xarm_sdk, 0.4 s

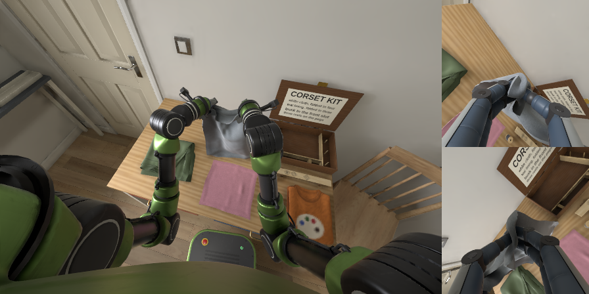R 551 -41 1202, 70 -10 -70, -61 -59 -53, 0, tips 0 -11 145, 12 4 147, -12 4 147. L 575 129 1178, 71 -10 -70, 42 -74 53, 0, tips 0 12 144, 12 -1 145, -12 -3 147. Base. Head 8 58. Camera 102 10 1669, 52 7 -85, 14 -99 0
right.set_servo_cartesian([551.0, -41.5, 1202.2, -143.0, -28.4, -65.9])
right.set_gripper_position(0)
right.move_thumb(0.0, -11.2, 144.7)
right.move_index(11.5, 3.7, 146.7)
right.move_middle(-11.5, 3.5, 146.5)
left.set_servo_cartesian([575.0, 129.3, 1178.0, 143.1, -28.9, 49.4])
left.set_gripper_position(0)
left.move_thumb(0.0, 12.3, 144.4)
left.move_index(11.5, -0.5, 144.7)
left.move_middle(-11.5, -2.9, 147.1)
base.move(0.0, 0.0, 0.0)
head.move(8.1, 57.9)

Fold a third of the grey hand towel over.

right.set_servo_cartesian([582.7, -41.8, 1172.6, -144.6, -27.4, -65.2])
right.move_thumb(0.0, 13.9, 130.8)
right.move_index(11.5, -16.5, 135.2)
right.move_middle(-11.5, -16.4, 135.3)
left.set_servo_cartesian([604.8, 129.4, 1151.5, 144.3, -27.8, 49.3])
left.move_thumb(0.0, -11.4, 132.3)
left.move_index(11.5, 13.9, 136.4)
left.move_middle(-11.5, 18.6, 135.6)
head.move(7.9, 57.9)
